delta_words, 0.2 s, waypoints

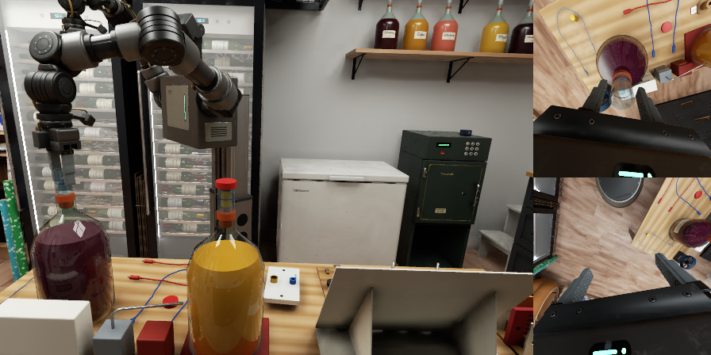R -654 -77 1146, 0 100 0, 62 0 -78, 110. L -480 202 724, 0 100 0, 83 0 -56, 52. Base. Camera 572, 1 25 97, 100 -3 0

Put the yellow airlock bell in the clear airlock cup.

R down 1 away 1 L up 50 away 10 tipaway 0 B500500500
